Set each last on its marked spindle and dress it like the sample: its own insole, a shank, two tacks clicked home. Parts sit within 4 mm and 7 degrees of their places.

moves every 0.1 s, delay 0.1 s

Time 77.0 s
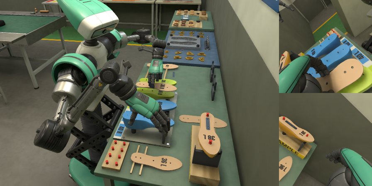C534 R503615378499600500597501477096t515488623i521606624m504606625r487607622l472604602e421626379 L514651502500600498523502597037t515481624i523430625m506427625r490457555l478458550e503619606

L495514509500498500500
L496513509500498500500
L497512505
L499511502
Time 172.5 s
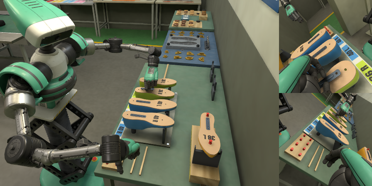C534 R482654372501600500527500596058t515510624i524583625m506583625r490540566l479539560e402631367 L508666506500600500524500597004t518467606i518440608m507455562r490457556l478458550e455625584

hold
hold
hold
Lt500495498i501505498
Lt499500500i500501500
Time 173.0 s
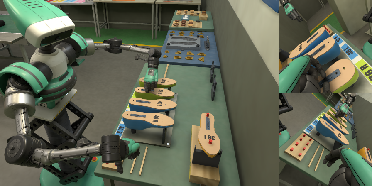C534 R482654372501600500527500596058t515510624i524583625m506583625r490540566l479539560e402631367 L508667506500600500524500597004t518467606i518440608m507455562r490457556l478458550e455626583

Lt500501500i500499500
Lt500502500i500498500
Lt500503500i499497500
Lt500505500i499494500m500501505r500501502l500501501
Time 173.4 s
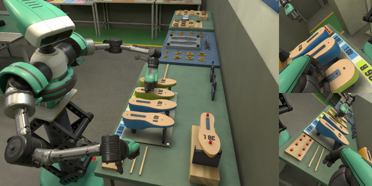C534 R482654372501600500527500596058t515510624i524583625m506583625r490540566l479539560e402631367 L508667506500600500524500597007t518469607i518439608m507455562r490457556l478458550e455626583

Lm500502507r500502506l501502505
Lm500501509r500502504l500502504
Lr500501507l501502506
Lm499499504r500501505
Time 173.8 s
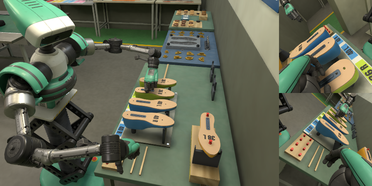C534 R482654372501600500527500596058t515510624i524583625m506583625r490540566l479539560e402631367 L508667506500600500524500597013t518473607i517434608m507457571r490459561l478461555e455626583

R497501503t500506500i500494500m500494500 Lm499500503r500501505l501500504
R492505509t500512500i500488500m500489500 Lr500500502l500500502
R485510517501499500500t500512500i500488500m500488500 L500495500m500500501r500500501
R479515526502498500500t500511500i500488500m500488500 L500488500
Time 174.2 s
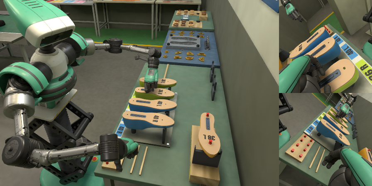C534 R478657375501600500526499597038t515520624i524572625m506573625r490540566l479539560e398633366 L508666506500600500524500597013t518473607i517434608m506457574r490460566l479461559e455626583

R474518531503499500500t500509500i500490500m500489500 L503482500t499500500
R471520534503499500500t500509500i500495500m500495500 L508481498
R471521535503498500500t500503500i500496500m500496500 L512485497
R472522535503498500500t500503500 L515493496
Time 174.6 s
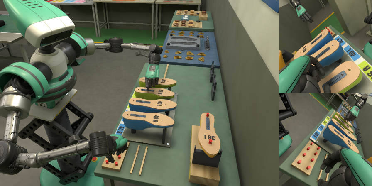C534 R468664387501600503525497597020t515529624i524564625m506564625r490540566l479539560e387635363 L510660506500600500524500597013t517473607i517434608m506457574r490460566l478461559e457624582

R475525530t500507498i499496499m500495498r500500499l500500499e470492495 L513498497
R481530523502499500500t500501500i500499500m500499500r500499500l501500500 L507500498
R488530515t500505499i500497499m500497499r500500499
R494526508t501512496i499494498m500494498r500500497l500501498
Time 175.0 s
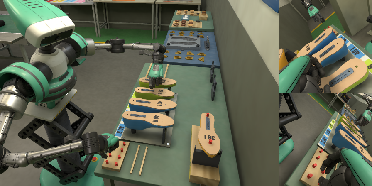C534 R459675399501600506523494597013t515533624i523561625m506561625r490540566l479539559e375633361 L515659505500600500524500597013t517473607i517434608m506457574r490460566l478461559e460624578

R498517502t500499500i500501500m500501500r500500501l500501500
Rr500500501l500500501
Rt499492503m500505502r500500502
hold
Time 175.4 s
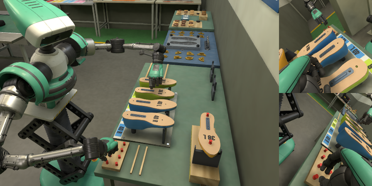C534 R458681400501600506522494597012t515534623i523561625m506561625r490540566l479539559e373634362 L515659505500600500524500597013t517473607i517434608m506457574r490460566l478461559e460624578

hold
R499506500
R498513501
R498516501
R498514501
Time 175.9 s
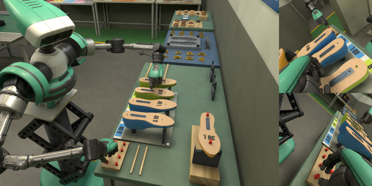C534 R457685400501600506522494597016t515531625i523562625m506562625r490540566l479539560e373635362 L515659505500600500524500597013t517473607i517434608m506457574r490460566l478461559e460624578

R499513500
R500511500
R500506500
hold
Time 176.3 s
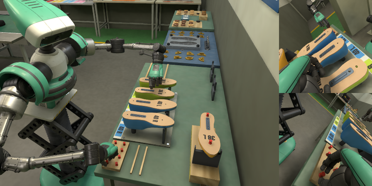C534 R457689400501600506522493597016t515531625i523562625m506562625r490540566l479539560e373637363 L515659505500600500524500597013t517473607i517434608m506457574r490460566l478461559e460624578

hold
Rt500504500i500499501m500497500
Rt500507500i500497501m500495500
Rt500502500i500495500m500495500
Ri500493500m500495500
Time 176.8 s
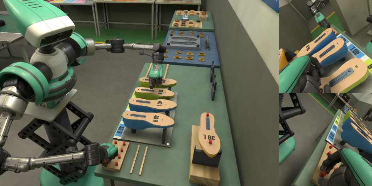C534 R457690400501600506522494597011t515533625i524560626m506559625r490540566l479539560e373637363 L515659505500600500524500597013t517473607i517434608m506457574r490460566l478461559e460624578

Ri500494500m500495500
Ri500494500m500495500
Rt500504499i500497499m500499499
Rt501509497i499497498m500498498r500500499l500500499
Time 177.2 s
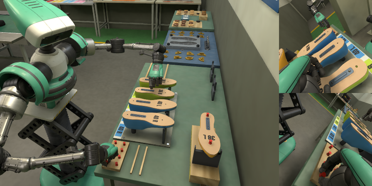C534 R457690401501600506522494597006t515533625i524554626m506554626r490540566l479539560e373637363 L515659505500600500524500597013t517473607i517434608m506457574r490460566l478461559e460624578

Rt501513496i499496497m500497497r500500497l500500497
Rt502513496i498494498m500495498l501500497
R500498500t501511497i498493498r500500497
R500490500m499495498r500500497l501501497
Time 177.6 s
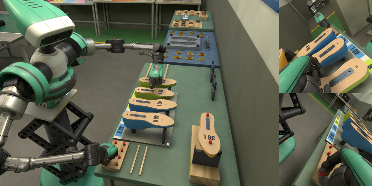C534 R457690400501600506522494597003t515536624i524555626m507555625r490540563l479539557e373637363 L515659505500600500524500597013t517473607i517434608m506457574r490460566l478461559e460624578

R500480501
R502468505500501500500r500500497l500500498
R504460510500502500500r500500497l500500498
R508460520501504500500
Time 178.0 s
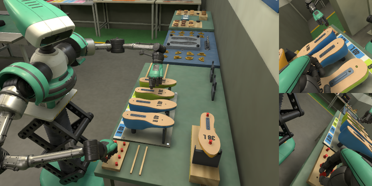C534 R458680402502600506523494597003t515536624i524554626m506554625r490540560l479540554e373634362 L515659505500600500524500597013t517473607i517434608m506457574r490460566l478461559e460624578

R513464530501506500500r500501498l500501498
R517470538500507500500
R519474543500508500500
R519476545500509500500r499501499l500501499
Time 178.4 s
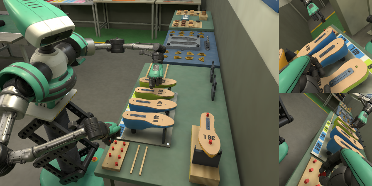C534 R463666415502600506532494595003t515536624i524554626m506554625r490541558l479541552e383638364 L514659505500600500524500597013t517473607i517434608m506457574r490460566l478461559e460624578

R519476545501509500500
R520476545501509499500
R520476545500509499500i499493497r500501499
R519478543500508500500
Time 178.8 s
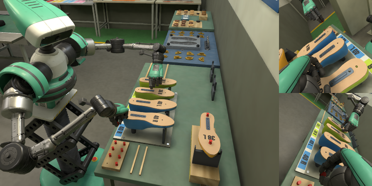C534 R471657431503600506542493590003t515536624i524554626m506554625r490541557l478542552e394641368 L515659505500600500524500597013t517473607i517434608m506457574r490460566l478461559e460624578

R517481541501508500500
R514492534501507500500
R511505526500505499500
R507515515500503499500
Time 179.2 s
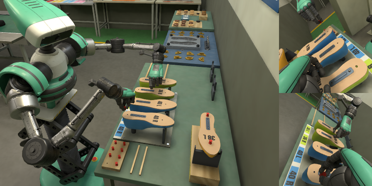C534 R478651450503600506553494585003t515536624i524554625m506554625r490542556l478542551e411643377 L515659505500600500524500597013t517473607i517434608m506457574r490460566l478461559e460624578

R503517506
R500512501
hold
hold
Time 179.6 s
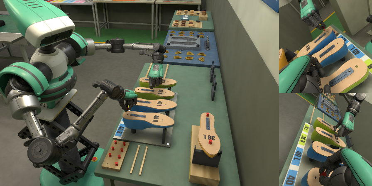C534 R480656452504600506554493584003t515536624i524554625m506554625r490542556l478542551e410645378 L515659505500600500524500597013t517473607i517434608m506457574r490460566l478461559e460624578

hold
R499503500
R498506501
R498508501
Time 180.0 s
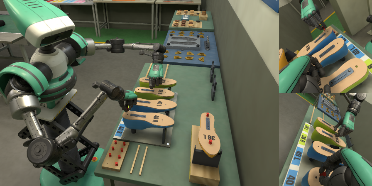C534 R479657452504600506554493584003t515536624i524554625m506554625r490542556l478542551e410645378 L515659505500600500524500597013t517473607i517434608m506457574r490460566l478461559e460624578

R498509500
R499510500
R500509500e496500498
R500506500
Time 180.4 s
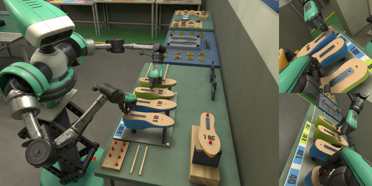C534 R479661453504600506554493584003t515536624i524554625m506554625r490542556l478542551e408646377 L515659505500600500524500597013t517473607i517434608m506457574r490460566l478461559e460624578

hold
hold
hold
Rt501506499i499497499m500498499
Rt500499500i500500501m500499500
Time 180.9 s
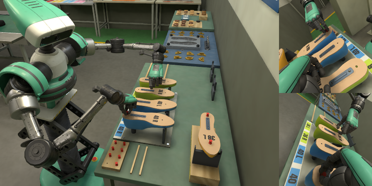C534 R479662453504600506554493584003t515536624i524554625m506554625r490542556l478542551e408646377 L515659505500600500524500597013t517473607i517434608m506457574r490460566l478461559e460624578

Ri500501500m500501500
Rt500499500i500501500m500502500
Rt500498500i500502499m500502500
Rt500497500i500503500m500503500
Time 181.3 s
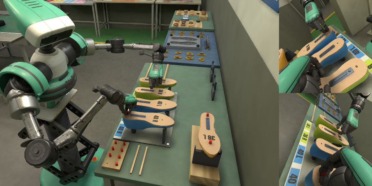C534 R479662453504600506554493584006t515535624i525555626m506556625r490542556l478542551e408646377 L515659505500600500524500597013t517473607i517434608m506457574r490460566l478461559e460624578

Rt500497500i500504500m500503500
Rt500499500i500503500m500503500
Ri500503500r500499502l500499501
Rr500499504l501497503
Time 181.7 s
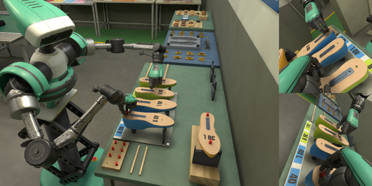C534 R479662453504600506554493584012t514532625i525559626m506559625r490542556l478542551e408646377 L515659505500600500524500597013t517473607i517434608m506457574r490460566l478461559e460624578

R500497500i499501500r500499503l500498505
R500493500r500499506l500500504
R500491500498500501500l500500503
R501492500495500503500r500500504
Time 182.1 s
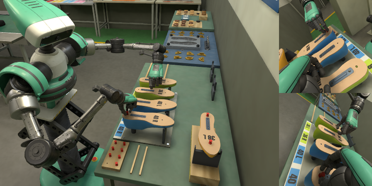C534 R479660452504600505554493584013t515532625i524561626m506560625r490540562l478540556e409645377 L515659505500600500524500597013t517473607i517434608m506457574r490460566l478461559e460624578

R501494500495500504500r500500502l501500502
Rr500500502
R499499500499500501500l500500502
hold
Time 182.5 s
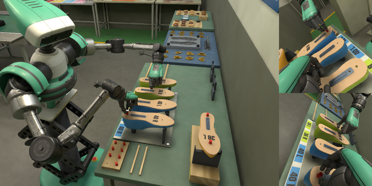C534 R479659452500600500555500584013t515532625i524561626m506560625r490540566l479539558e412644378 L515659505500600500524500597013t517473607i517434608m506457574r490460566l478461559e460624578

Rt500506500i500494500m500495500
hold
Rt500506500i500494500m500495500l501500500
Rt500505500i500494500m500494500
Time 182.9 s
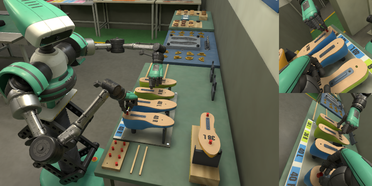C534 R479658452500600500554500584004t515537625i524556626m506556626r490540566l478539559e412644378 L515659505500600500524500597013t517473607i517434608m506457574r490460566l478461559e460624578

R500503499t500505500
R500508499t501504499i500496499m500498499
R500513499t501508497i499494498m500496498r500500498l500500499
R499515499t501511496i498494497m500494497r500500497l500500497
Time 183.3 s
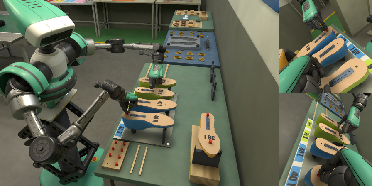C534 R479660452500600500554500584000t515541625i524551626m506552625r490540566l479539559e411644378 L514659505500600500524500597013t517473607i517434608m506457574r490460566l478461559e460624578

R499520498t502513496i498494498
R499524498r500500497l501500497
R500526497t502513496r500500497
R503501499500500501500l501501498
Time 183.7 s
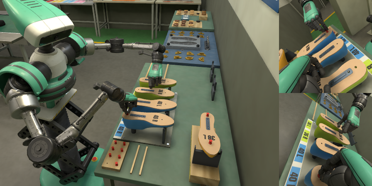C534 R479661453502600501554498584000t514541624i524549625m506550624r490540563l479539556e410645378 L514659505500600500524500597013t517473607i517434608m506457574r490460566l478461559e459624578

R504502499500500501500r500500497l500500498
hold
Rr500501497l500500498
Rl500501498
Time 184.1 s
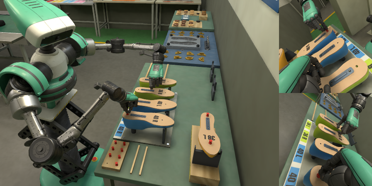C534 R480660452502600502554498584000t515543624i524550626m506550625r490540560l479540554e411645378 L515659505500600500524500597013t517473607i517434608m506457574r490460566l478461559e460624578

R500504500t501507498i499497499m500497499
R500503500500500500500r499502500l500501500
R500502499
R500501499t501505498i500498499r500501502l500500502
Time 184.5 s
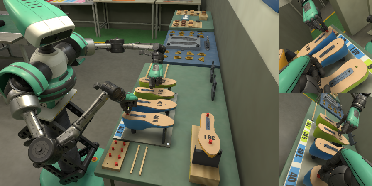C534 R480660452502600501554498584000t515543624i524550626m507551625r490541558l479541552e411645378 L514659505500600500524500597013t517473607i517434608m506457574r490460566l478461559e460624578

R500500500m499497499
R500495500t501504499i500500499m499499499
R499485499t501499499i500505500m500504499r500500502l501499502
R498479494500499500500t501492500i501512501m500510500r499501503l501498503
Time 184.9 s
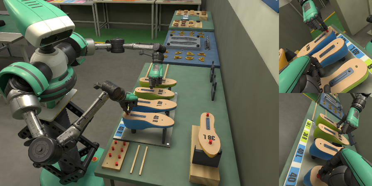C534 R480659452502600501554498584000t514542625i524548625m506551625r490542560l478541554e412644378 L515659505500600500524500597013t517473607i517434608m506457574r490460566l478461559e460624578

R496481486500497500500t501490500i500513501m500511501r500498506l500499502
R494492473501495500500i501513501m500508501r500498504l500500502
R492506461501493500500i500505499r500498503l500500502
R490517453501492500500i500501499
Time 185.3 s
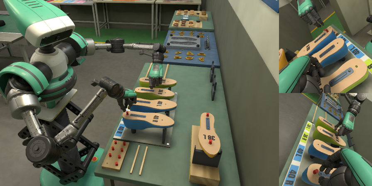C534 R478653446502600502551497586013t515533624i524561626m506561626r490540565l478539557e410642375 L515659505500600500524500597013t517473607i517434608m506457574r490460566l478461559e460624578

R489521449501491500500r500500501l500500502
R488522448501490500500
R488522448501490500500
R488522448501491500500
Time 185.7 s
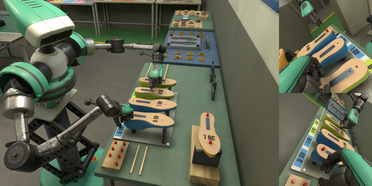C534 R473662423502600504538495592016t516532625i524562625m506562626r490540566l478539559e392640367 L515659505500600500524500597013t517473607i517434608m506457574r490460566l478461559e460624578

R489522448501491500500
R490526454501491500500
R492532463500493500500e488498498
R494533475500495500500e492500499
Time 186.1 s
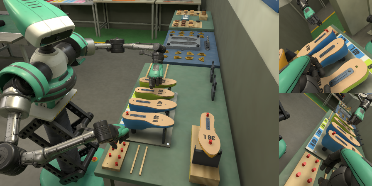C534 R470670405502600507527493596016t516531625i524562625m506562626r490540566l478539559e385639365 L514659505500600500524500597013t517473607i517434608m506457574r490460566l478461559e460624578

R497528487
R499519496
R500508500
hold
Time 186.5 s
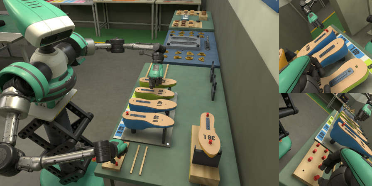C534 R468682398501600507523493597016t516531625i524562625m506562626r490540566l478539559e383640365 L515659505500600500524500597013t517473607i517434608m506457574r490460566l478461559e460624578

hold
hold
hold
R501505500
R501510500
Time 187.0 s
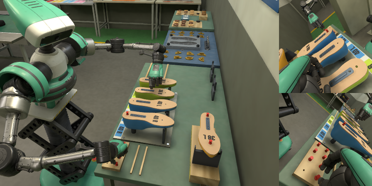C534 R468683398501600507523493597016t516531625i524562625m506562626r490540566l478539559e383640365 L515659505500600500524500597013t517473607i517434608m506457574r490460566l478461559e460624578

R500513500
R500512499
R500511500
R500510500
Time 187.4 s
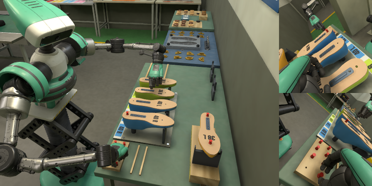C534 R468688398501600507523493597016t516531625i524562625m506562626r490540566l478539559e383642366 L515659505500600500524500597013t517473607i517434608m506457574r490460566l478461559e460624578

hold
R499502500
hold
Rt500505500i500495500m500494500
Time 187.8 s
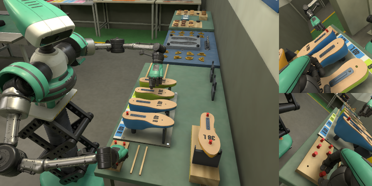C534 R468690398501600507523493597016t515531625i524562625m506562626r490540566l478539559e383642366 L515659505500600500524500597013t517473607i517434608m506457574r490460566l478461559e460624578

hold
Rt500506500i500495500m500494500
Rt500502499i500494500m500494499
Ri500495500m500494499
